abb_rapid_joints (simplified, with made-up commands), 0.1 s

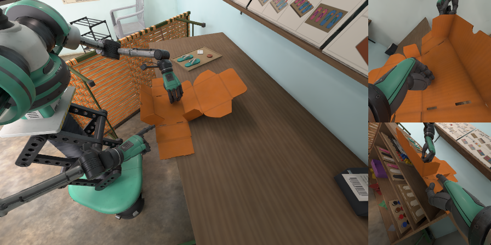R joints -43 58 15 132 74 -18 -34, 368 -225 800, 34 21 -91, 69 61 40, 0, tips 39 83 86, 27 144 96, 6 40 64, -10 38 58, -22 38 54. L joints 52 31 -50 88 79 -64 -46, 521 31 817, 5 -11 -99, -16 98 -11, 0, tips 14 -54 119, 22 -54 125, 5 -42 119, -13 -55 121, -27 -57 109. Torso joints 231. Base. Camera 476 -617 1369, 10 65 -75, 98 -20 -4
T_ROB_R: MoveAbsJ [-43.1,58.4,15.0,132.1,73.8,-17.9,-33.8], v10, fine, tool0;
T_ROB_R: g_MoveTo 0.0;
T_ROB_R: Set_thumb [38.8,83.1,85.7];
T_ROB_R: Set_index [26.7,144.1,95.9];
T_ROB_R: Set_middle [5.6,40.2,64.2];
T_ROB_R: Set_ring [-9.5,38.2,58.3];
T_ROB_R: Set_little [-22.1,37.9,54.3];
T_ROB_L: MoveAbsJ [52.0,30.8,-50.4,87.8,79.4,-64.0,-45.6], v10, fine, tool0;
T_ROB_L: g_MoveTo 0.0;
T_ROB_L: Set_thumb [13.7,-54.2,119.2];
T_ROB_L: Set_index [21.6,-53.7,125.1];
T_ROB_L: Set_middle [4.8,-42.0,118.5];
T_ROB_L: Set_ring [-12.7,-55.2,121.3];
T_ROB_L: Set_little [-27.4,-56.7,109.0];
Set_torso [231.3];
Set_base [0.0,0.0,0.0];

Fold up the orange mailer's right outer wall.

T_ROB_R: MoveAbsJ [-46.2,57.9,3.1,127.3,73.7,6.0,-36.8], v500, fine, tool0;
T_ROB_R: Set_thumb [38.5,83.1,85.5];
T_ROB_R: Set_index [26.7,143.7,96.4];
T_ROB_R: Set_middle [5.6,40.2,64.3];
T_ROB_R: Set_ring [-9.6,38.2,58.3];
T_ROB_R: Set_little [-22.1,38.0,54.3];
T_ROB_L: MoveAbsJ [51.8,30.5,-50.7,87.2,79.1,-63.8,-45.8], v30, fine, tool0;
T_ROB_L: g_MoveTo 0.4;
T_ROB_L: Set_thumb [15.0,-39.6,124.3];
T_ROB_L: Set_index [21.0,-55.2,125.7];
T_ROB_L: Set_middle [4.1,-54.2,125.2];
T_ROB_L: Set_ring [-12.7,-54.4,121.4];
Set_torso [232.6];
Set_base [-0.1,0.2,0.0];
